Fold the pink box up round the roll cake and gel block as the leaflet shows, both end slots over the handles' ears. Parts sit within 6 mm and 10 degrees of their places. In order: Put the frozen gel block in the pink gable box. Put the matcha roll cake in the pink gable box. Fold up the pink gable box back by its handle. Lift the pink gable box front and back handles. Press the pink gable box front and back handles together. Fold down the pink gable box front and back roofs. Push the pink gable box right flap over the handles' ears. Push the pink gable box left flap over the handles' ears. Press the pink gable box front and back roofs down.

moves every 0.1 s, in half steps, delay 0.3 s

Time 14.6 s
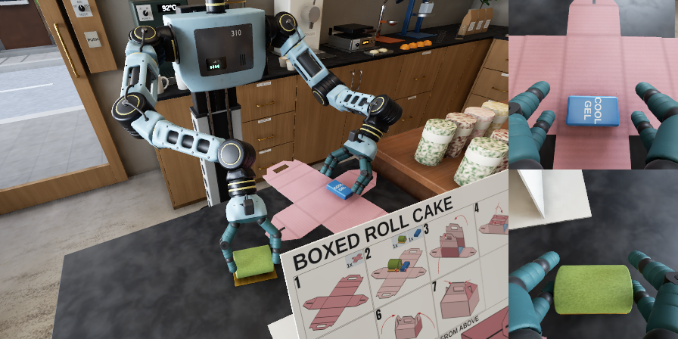C536 R492616333512576436402500481069t519458631i519543631m481546631r481453631e420567408 L557613398448576460439500579083t519548631i519449631m481450631r481550631e565584492

L522478533529430493500t500487486i500516483m500515484r500485484
L517494529529426493500t500491491i500513486m500512488r500488488
Rt500498500i500505500m500494500r500505500 L514500529531424492500t500492495i500509490m500509492r500491492e498506511
Rm500494500r500506500 L513500527531424492500t500493498i500508494m500508496r500492496e493506500
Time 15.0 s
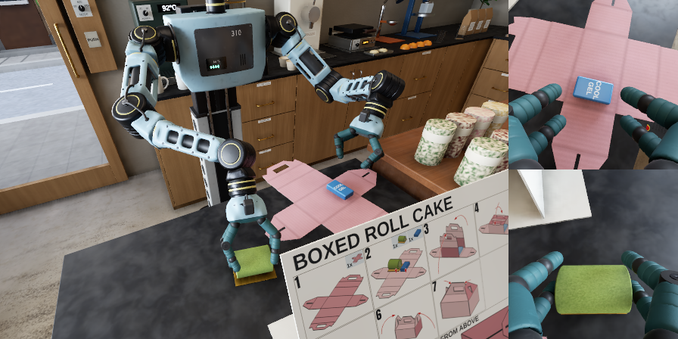C536 R492616333512576436402500481056t519463631i519535631m481545631r481456631e420567408 L563604403463582457419494558047t519529614i519466619m481468617r481532617e568584498

Rt500497500m500493500r500507500 L512500526531424492500t500498499i500508497m500504498r500496498
Rm500492500 L512500526531424492500t500498499i500503498m500504499r500497499e502492484
Rm500491500r500508500 L514500524529424493500i500501499m500501499e518476483
Rr500509500 L514500524528426491500t500497499i500502498m500504498r500496498e528464484
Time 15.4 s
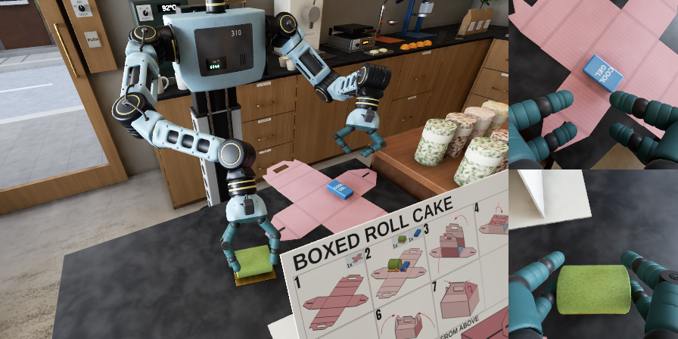C536 R492616333512576436402500481061t519461631i519538631m481544631r481456631e420567408 L566605408485591460402491518027t519521609i519477610m481478610r481522610e567585500

Rm500490500 L514502522526432492500t500500501i500501500m500501500r500499500e530458480
Rm500490499r500510499 L512500518523446494500t500499500i500503499m500503499r500497499e526460481
Rm500489499r500511499 L510500515517460496500t500500501i500501501m500500501r500500501e521466484
L504498509511476498500e514476488
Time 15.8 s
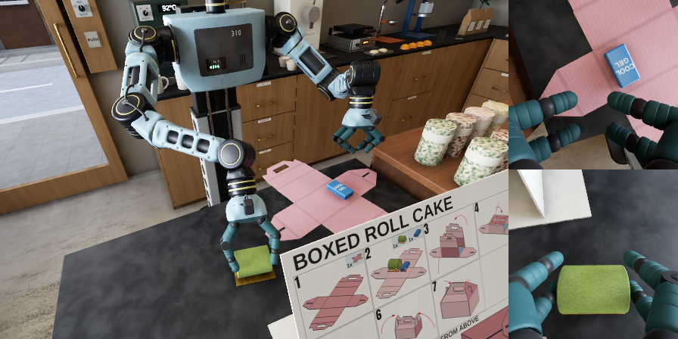C536 R492616333512576436402500481062t519461631i519539631m481543631r481457631e420567408 L569605412503596473403496477024t519519609i519479608m481480608r481520609e571581498

Rm500489499r500511499
Rm500489499r500511499
Rm500488499r500512499
hold
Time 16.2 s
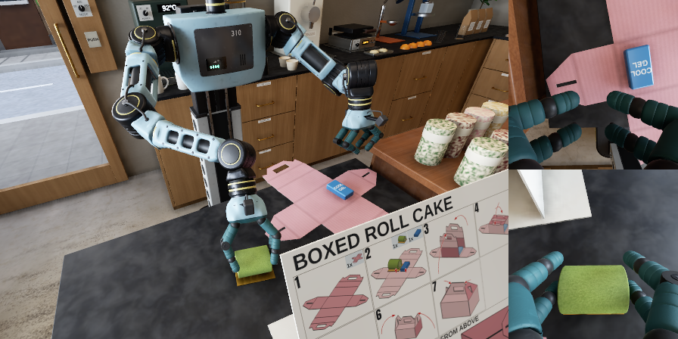C536 R492616333512576436402500481062t519461631i519539631m481542631r481458631e420567408 L570605413508598481409500459023t519519610i519480609m481481609r481520609e573577496

hold
R499478503r500512500
R499452503m500488500
R499416503
R504392509500498500500
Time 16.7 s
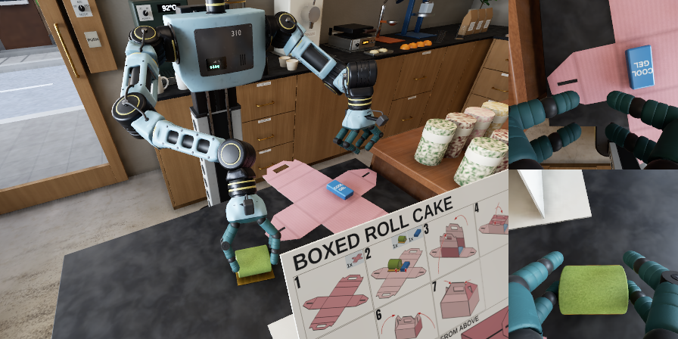C536 R492616333512576436402500481062t519461631i519539631m481541631r481459631e420566408 L570605413508598482409500459023t519519610i519480609m481480609r481520609e574576496

R528396539500490500500m500488499r500512499
R558414572500482500500
R583446599500476500500 L499500503
R595468614500472500500r500512499
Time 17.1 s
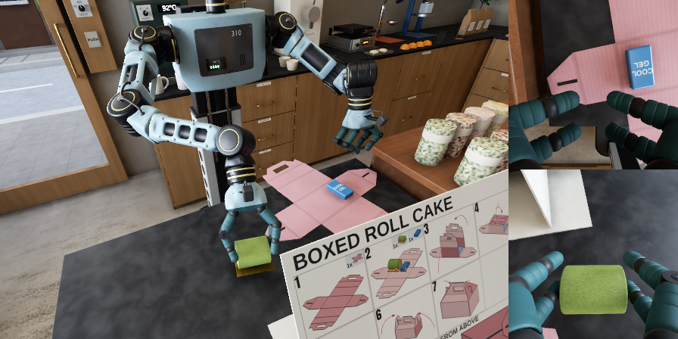C536 R493604334513575436402500480062t519461631i519539631m481540631r481460631e418562406 L570605413508598482409500459023t519519610i519480609m481480609r481520609e574576496

R603486621500472500500
R602492624500470500500
R603494626500470500500
R602496624500470500500
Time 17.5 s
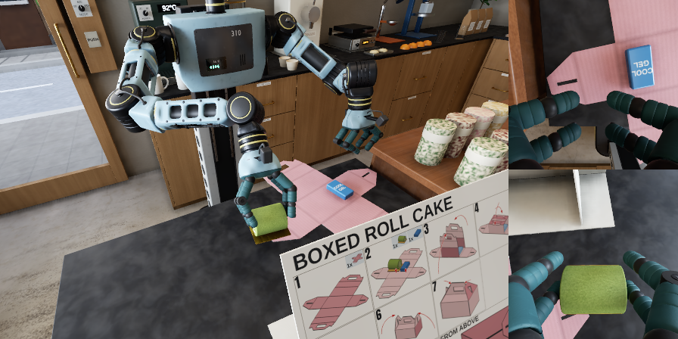C536 R506595349521575438405500468062t519461631i519539631m481539631r481460631e422561406 L570605413508598482409500459023t519519610i519480609m481480609r481520609e574577496

R604500623500470500500e569510521
R602508617502470499500e572502522
R593530596502474499500e567496520
R579552565502480499500
